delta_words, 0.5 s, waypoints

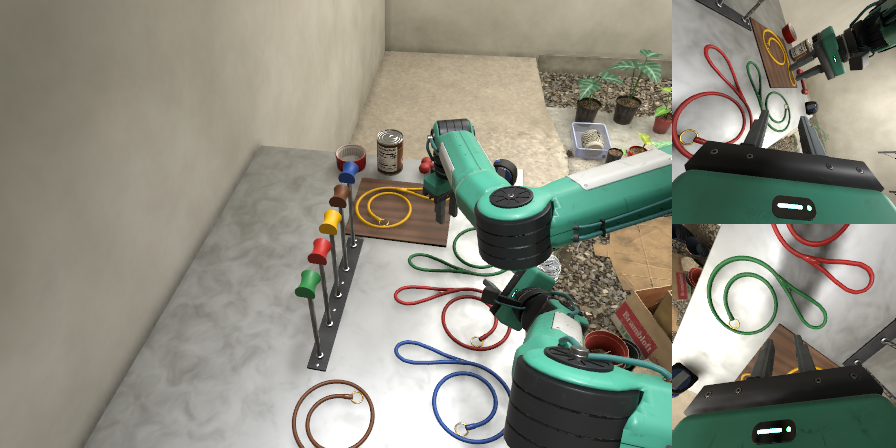R 198 825 878, 2 100 -4, -83 -1 -55, 29. L 260 785 661, -18 40 90, 56 -71 43, 44. Camera 942, -5 69 72, 100 7 0

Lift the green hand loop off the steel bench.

R left 21 down 48 near 29 tipaway 1 ccw 21 tipleft 1 close 4 L left 13 down 51 away 65 tipaway 7 ccw 7 tipright 17 close 3
